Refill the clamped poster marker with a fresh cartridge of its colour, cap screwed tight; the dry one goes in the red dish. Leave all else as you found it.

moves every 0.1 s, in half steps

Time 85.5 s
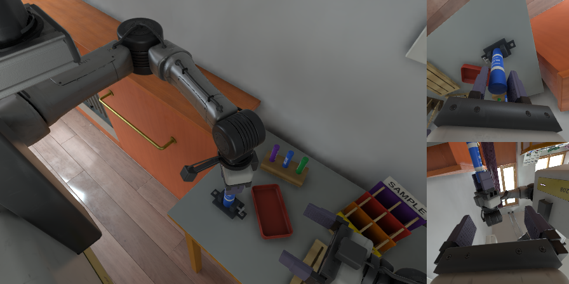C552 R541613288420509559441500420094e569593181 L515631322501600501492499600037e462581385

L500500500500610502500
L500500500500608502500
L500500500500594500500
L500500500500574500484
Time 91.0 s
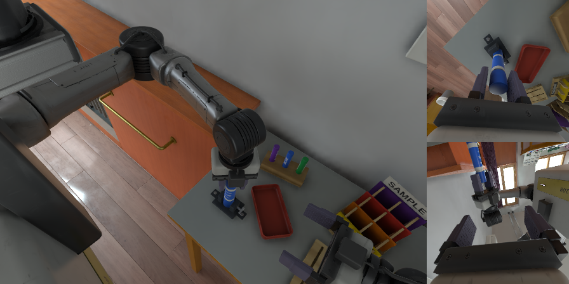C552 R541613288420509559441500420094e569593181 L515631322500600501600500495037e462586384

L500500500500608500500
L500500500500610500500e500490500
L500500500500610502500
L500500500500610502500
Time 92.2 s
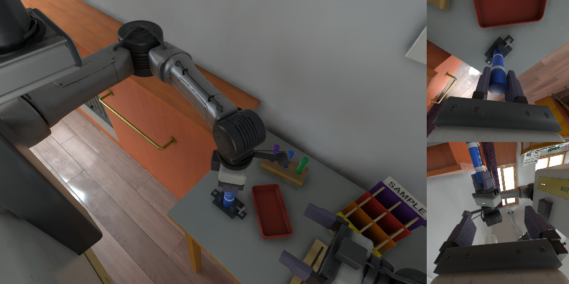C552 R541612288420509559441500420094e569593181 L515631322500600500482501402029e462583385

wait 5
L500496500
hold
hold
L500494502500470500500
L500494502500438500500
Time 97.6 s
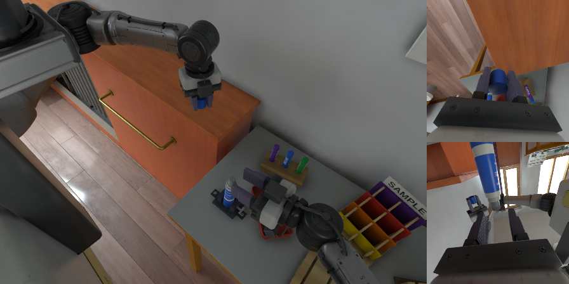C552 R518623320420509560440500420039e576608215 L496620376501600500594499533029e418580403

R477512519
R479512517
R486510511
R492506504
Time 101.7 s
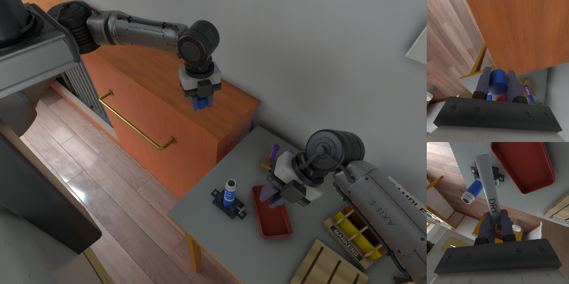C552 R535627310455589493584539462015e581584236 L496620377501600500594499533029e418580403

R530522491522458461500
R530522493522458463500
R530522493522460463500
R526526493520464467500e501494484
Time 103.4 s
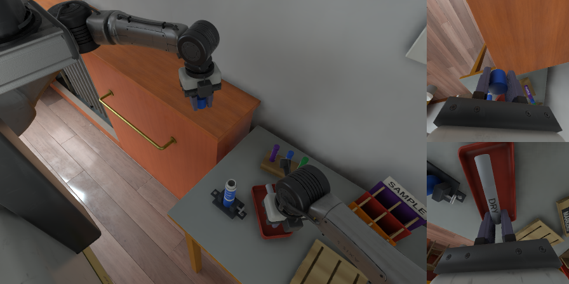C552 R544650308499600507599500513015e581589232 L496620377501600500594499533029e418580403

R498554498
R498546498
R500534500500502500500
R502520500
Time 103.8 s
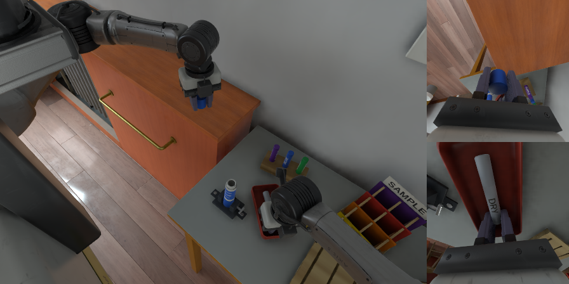C552 R544659307499600507599500512015e580595233 L496620377501600500594499533029e418580403

R502510500
R500506500
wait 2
R498502498502500500510
R498500498502500500508
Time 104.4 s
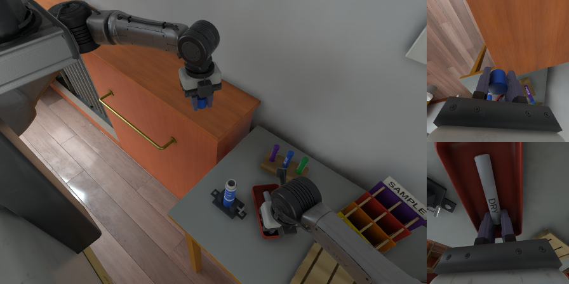C552 R544659307499600507599500512015e580595233 L496620377501600500594499533029e418580403

R500498500
R500498500
hold
R500498500
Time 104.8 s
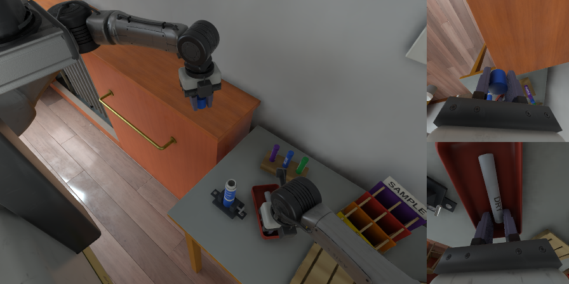C552 R544659307499600507599500512023e580595232 L496620377501600500594499533029e418580403

R500488500
R500474500
R502456502
R502440506498500500510e506460504
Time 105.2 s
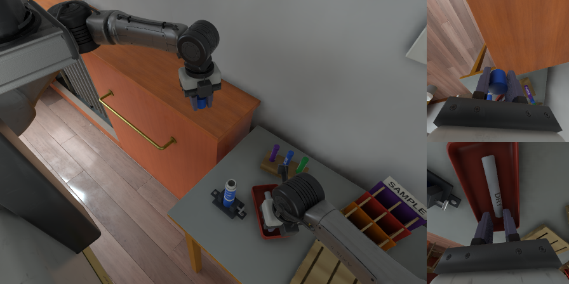C552 R544654307499600507599500512023e580592232 L496620377501600500594499533029e418580403

R503424512
R505416518
R509422530500506500500
R514434545498516500500
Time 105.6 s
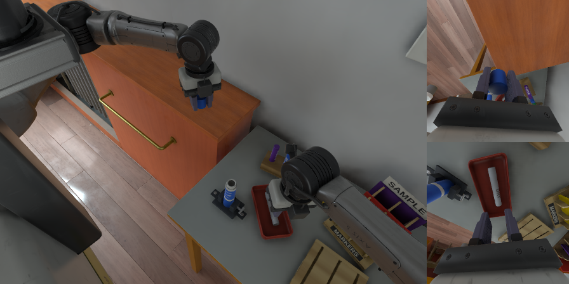C552 R546637311499600507599500510032e581583235 L496620376501600500594499533029e418580403

R521458567496530500500 L500500500
R526482585496540500500
R528498595496546502500
R531504599496548500500
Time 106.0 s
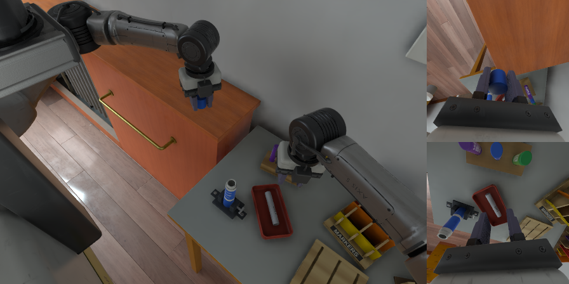C552 R551631329500600504598501482033e578580250 L496620376501600500594499533029e418580403

R530506595496548500500
R528504587496544500500
R521502565498534500500
R512502541500522500500
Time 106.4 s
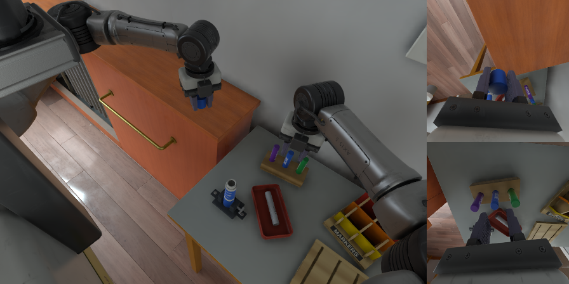C552 R557631347499600500588501453033e572581266 L496620377501600501594499533029e418580403

R507504518500510498500
hold
hold
hold
R500500502
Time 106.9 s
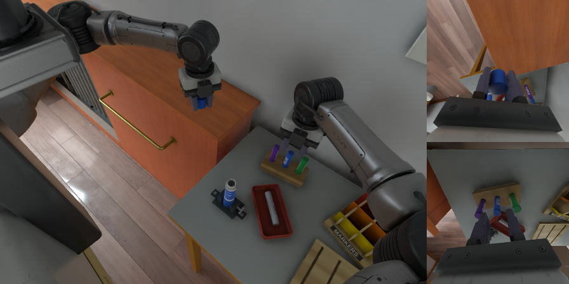C552 R558632349500600500586500449033e571581269 L496620376501600500594499533029e418580403

hold
R500500500
hold
hold
R500508500
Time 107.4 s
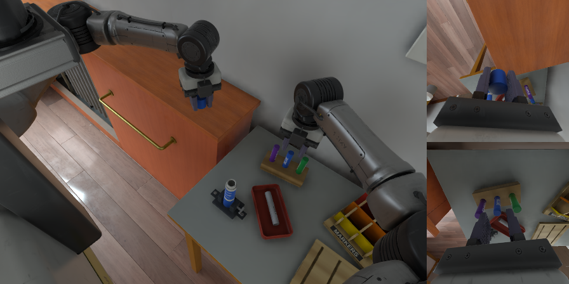C552 R558632349500600500586500449033e571581269 L496620376501600500594499533029e418580403

R500520502
R500532502
R500540502
R498536502
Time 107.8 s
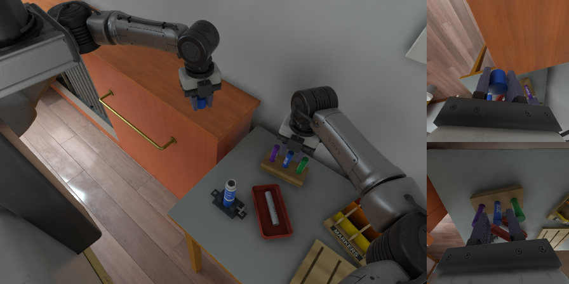C552 R558639350500600500586500449033e571585269 L496620376501600500594499533029e418580403

R498524502
R500512502
R502504500
hold
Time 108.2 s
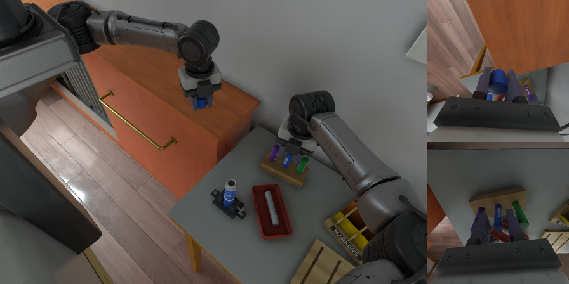C552 R558642350500600500586500449033e570586270 L496620376501600500594499533029e418580403

R500500500500500500477
hold
hold
hold
hold
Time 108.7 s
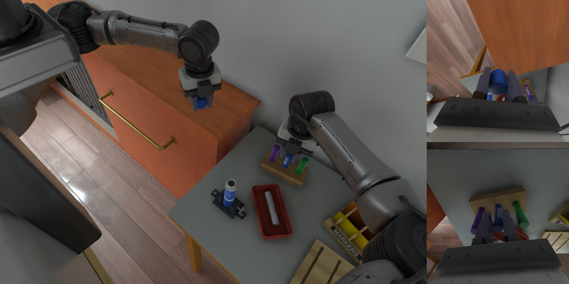C552 R558642350500600500586500449016e570586270 L496620376501600500594499533029e418580403

hold
hold
hold
R500490500500500500490
R500478500e502480498
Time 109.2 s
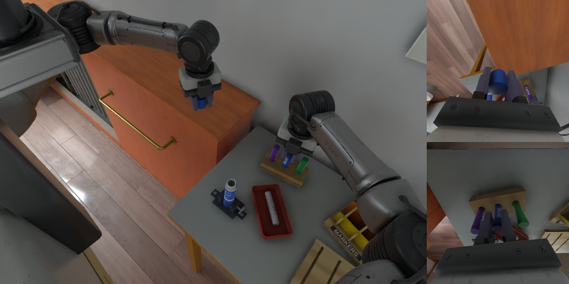C552 R558641350500600500586500449015e570586270 L496620376501600500594499533029e418580403

R502460500
R500442500
R500424500
R498416498
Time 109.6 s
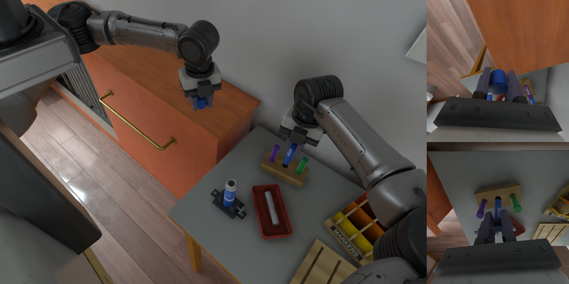C552 R558629350500600500586500449015e571579269 L496620376501600500594499533029e418580403

R492416494
R477422487
R455446470
R432472455
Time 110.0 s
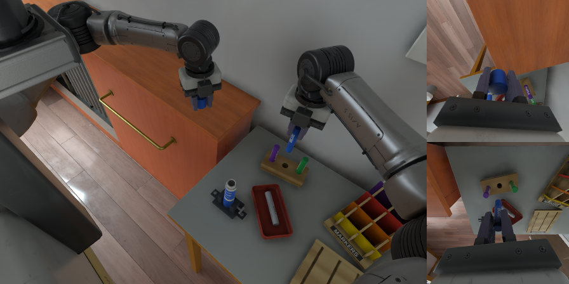C552 R552613347501600500586500449015e571570267 L496620377501600500594499533029e418580403

R419488446
R411494442
R411496442e505490486
R411498442e500488496
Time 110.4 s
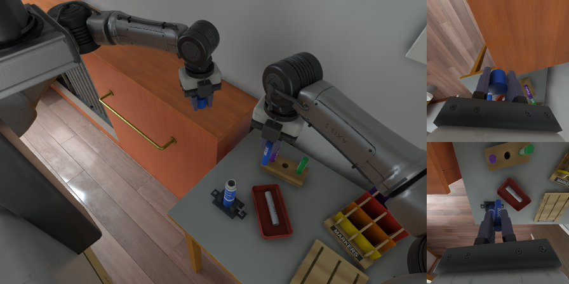C552 R534611334501600501586499449015e573568263 L496620376501600500594499533029e418580403

R413498444e498488500
R419498448
R440498461
R461498476
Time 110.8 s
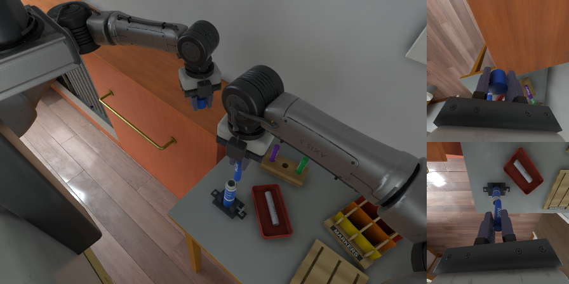C552 R517610323501600500586499449015e573566263 L496620376501600500594499533029e418581403

R481500489
hold
hold
hold
hold
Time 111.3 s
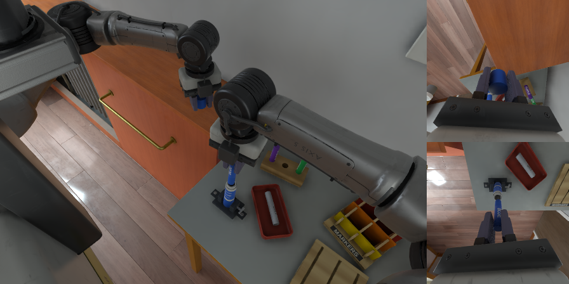C552 R515610322500600500586500449015e572566264 L496620376501600500594499533029e418581403

R500508502
R500514504
R500516504
R500516502
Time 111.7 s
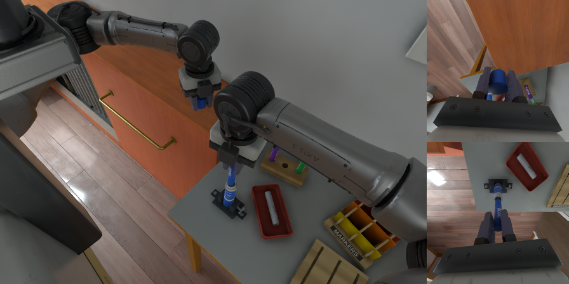C552 R515612323500600500586500449015e572568264 L496620376501600500594499533029e418581403

R500514500
R500510500
hold
hold
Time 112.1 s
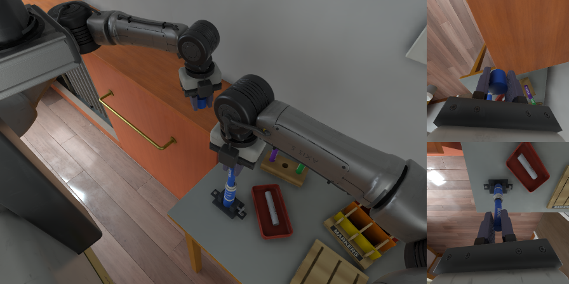C552 R515614323500600500586500449015e572568264 L496620376501600500594499533029e418581403

R500502500
R500498500
hold
R502498502
R502500502
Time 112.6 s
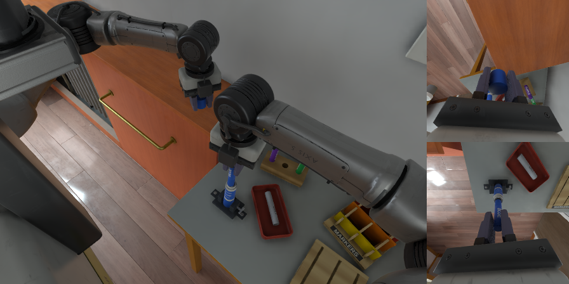C552 R515613323500600500586500449015e572568264 L496620376501600500594499533029e418581403

R502504502
R500508500
R500506500
hold
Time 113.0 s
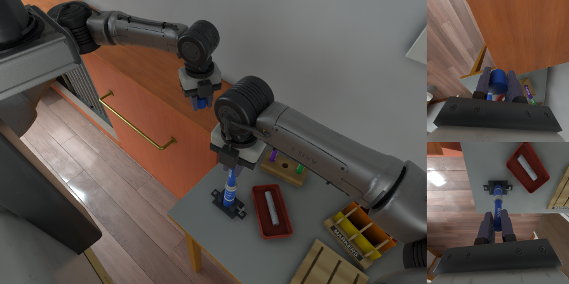C552 R515614323500600500586500449015e572569265 L496620376501600500594499533029e418581403

R500502500
hold
hold
R500508500
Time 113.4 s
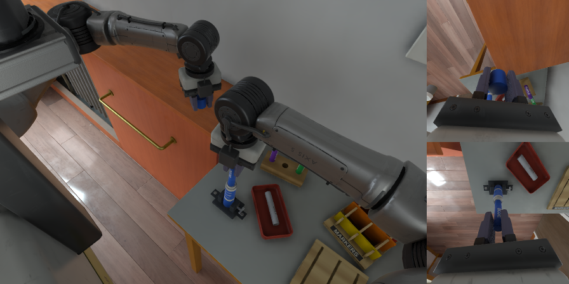C552 R515615323500600500586500449015e572569265 L496620376501600500594499533029e418581403

R500520500
R500534500
R500546500
R500550500
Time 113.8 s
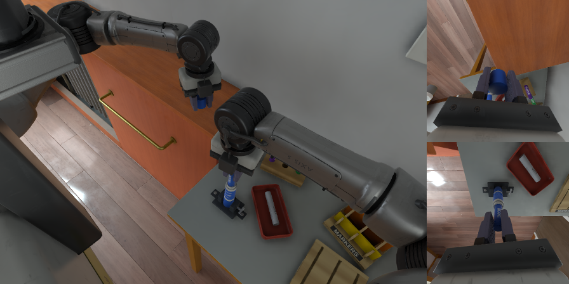C552 R516622323500600500586500449015e573574265 L496620376501600500594499533029e418581403

R500548500
R500538500
R500526500
R500518500
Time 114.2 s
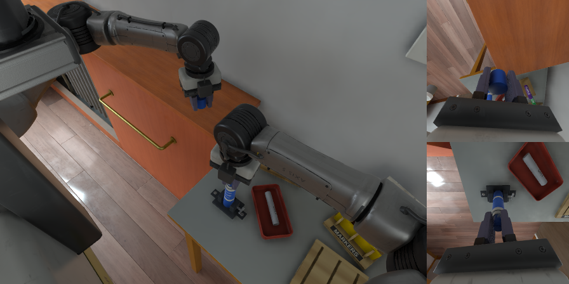C552 R516630323500600500586500449015e573579265 L496620376501600500594499533029e418581403

R500510500
R500506500
Re500496500
hold
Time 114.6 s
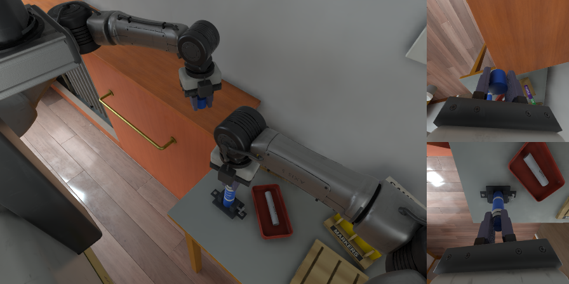C552 R516631323500600500586500449015e573579265 L496620376501600500594499533029e418580403

hold
R500506500500500500511
hold
hold
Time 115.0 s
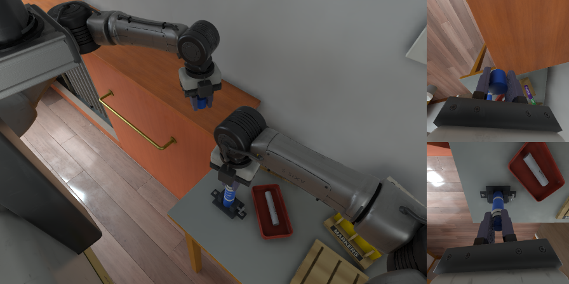C552 R516631323500600500586500449020e573578265 L496620376501600500594499533029e418580403

hold
hold
hold
hold
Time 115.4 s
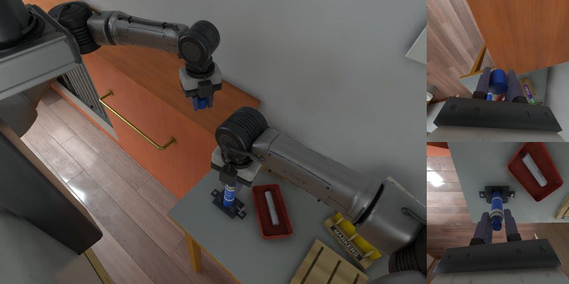C552 R516631323500600500586500449025e573578265 L496620376501600500594499533029e418580403

R494488502500500500520
R496470502 L498500500500502500500
R504452502 L504500490500512500500
R516446501 L509500478500524500500
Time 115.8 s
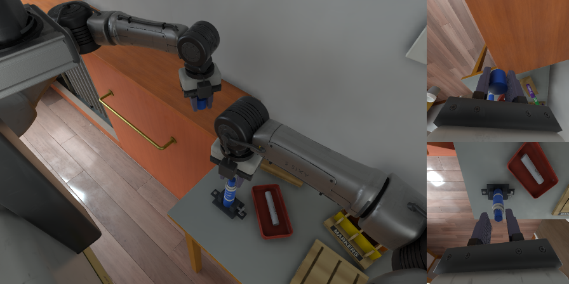C552 R516624323500600500586500449035e573575265 L496620375501600500596499527029e419581402

R542452502 L516500457500546502500
R566464505 L521500441500564502500e546492494
R588466508 L527500429500576500500
R601464509 L529498427500582500500
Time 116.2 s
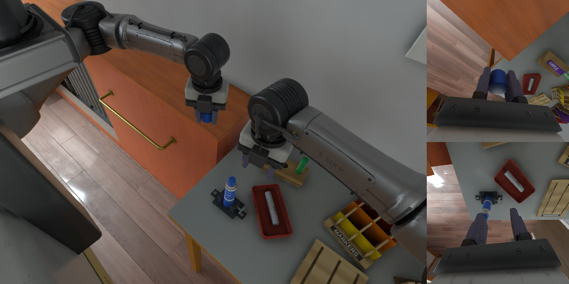C552 R532615325500600500586500449045e576571257 L501620362500600500597500477029e427580401

R605464509 L529498425500582500500
R605462509 L527500425500582500500
R600462507 L527500425500582500500
R592466508 L529500425500582500500
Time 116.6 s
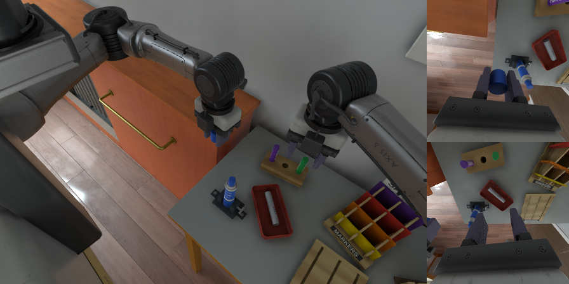C552 R554607326500600500586500449045e578568249 L507619345500600501565500424029e441580396

R570476507e501488488 L529500425500582500500e565494471
R544484504e500488494 L527500427500582500500
R520492503e500492496 L525500429500582500500
L525500431500576500500
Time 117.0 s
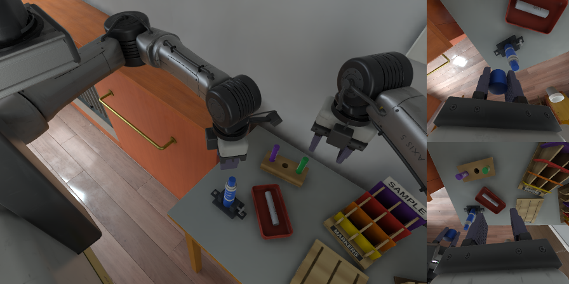C552 R563604327500600500586500449045e578566247 L512619329500600501509501400029e455580389

L519504445500560500500
L512508463500540500500
L505514484500522500500
L502518496
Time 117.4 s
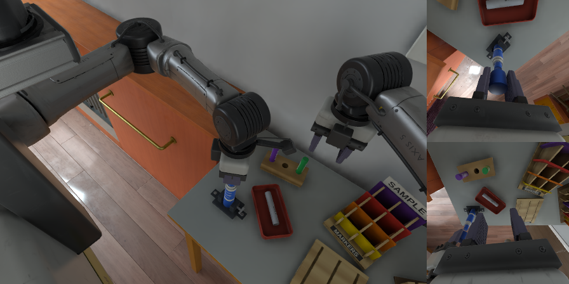C552 R563604327500600500586500449045e578566247 L515622322501600501482501402029e462581384

L500514500
hold
hold
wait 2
L500508500
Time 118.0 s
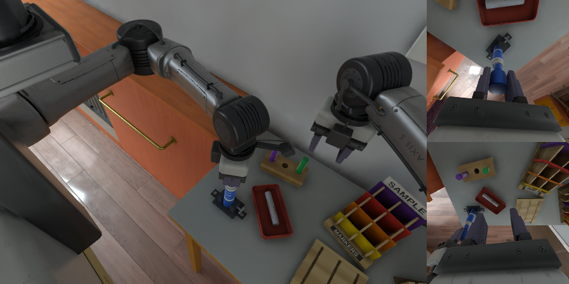C552 R563604327500600500586500449045e578566247 L515623322501600501482501402029e462582384

L502518500
L500528500
L500530502
L500526502
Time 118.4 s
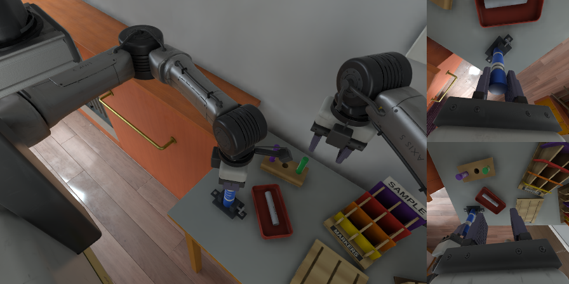C552 R563604327500600500586500449045e578566247 L515629322501600501482501402029e462585384

L500518500
L500512500
L500508500
L500506500
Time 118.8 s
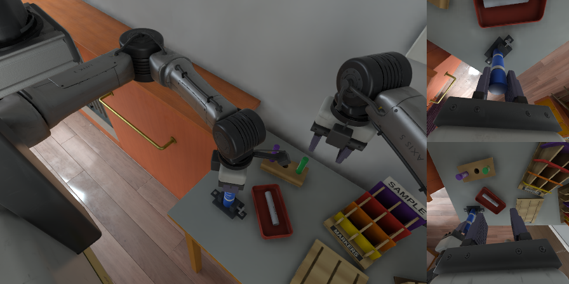C552 R563604327500600500586500449045e578566247 L515631322500600500482500402029e462587385

hold
hold
L500502500500524500500
L500502500500552500500
L500502500502580500500
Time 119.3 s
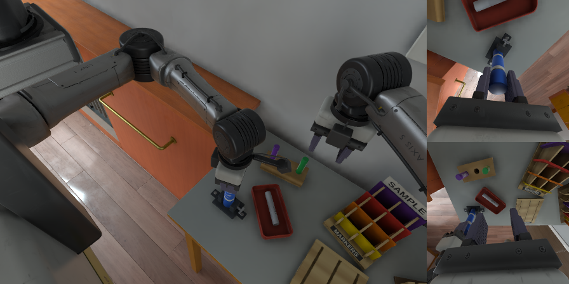C552 R563604327500600500586500449045e578566247 L515631322501600500457500409029e462587385

L500502500502600500500
L500502500502608500500
L500502500502610500500e502486500
L500502500502612500500
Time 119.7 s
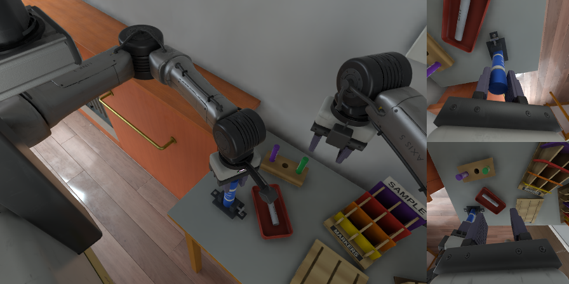C552 R563604327500600500586500449045e578566247 L515631322500600500405500468029e462585385

L500502500502612500500
L500502498502612500500
L500502498502610500500
L500502498502610500500
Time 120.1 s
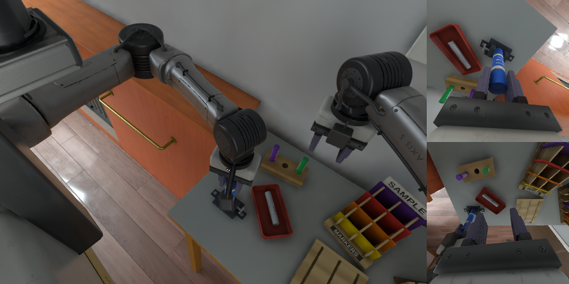C552 R563604327500600500586500449045e578567247 L515631322500600500413500549029e462584385

L500502498502610500500e502490498
L498502500502610500500
L498502500502612500500
L498500500502612500500
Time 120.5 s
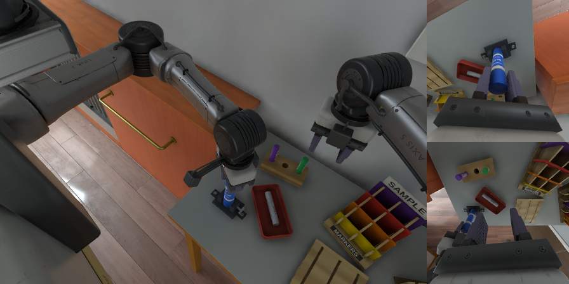C552 R563604327500600500586500449045e578565247 L515631322500600500478500598029e462583385

L498500500502610500500
L498500500502610500500
L498500500502606500500
L498500500502588500500
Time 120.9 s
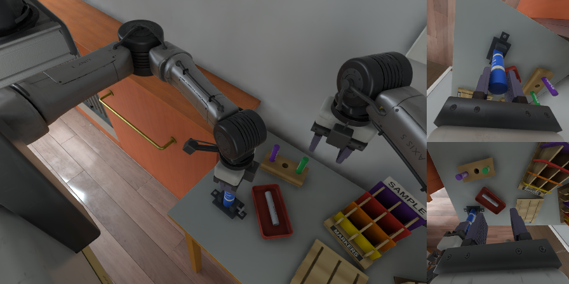C552 R563604327500600500586500449045e578565247 L515631322500600500555500584029e462582385

L498500500502564500510
L498500500502536500508
hold
hold
